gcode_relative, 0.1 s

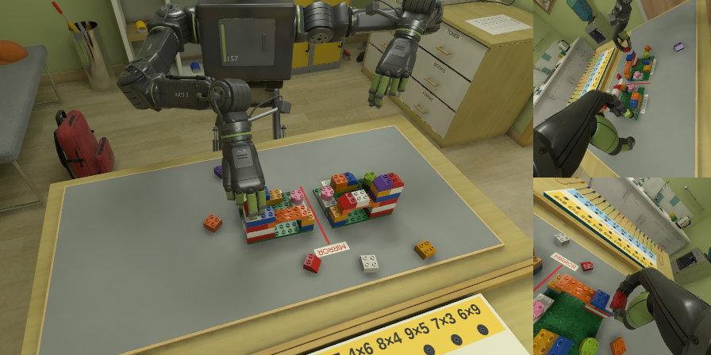R 640 1 131, 2 1 -100, 98 19 3, 25, tips 14 28 124, 23 68 125, 6 68 125, -10 43 56, -22 42 51. L 376 328 215, 2 1 -100, -83 56 -1, 48, tips 15 -15 125, 24 -78 126, 7 -78 125, -10 -40 66, -22 -39 59. Base. Camera 1094 -3 673, -70 5 -71, 6 100 1

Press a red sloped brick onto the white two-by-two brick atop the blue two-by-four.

T1 G91 G1 X-0.2 Y-0.3 Z-2.5 A0.0 B0.0 C0.0 S10.6
T2 G91 G1 X0.0 Y0.0 Z0.0 A0.0 B0.0 C0.0 S47.6
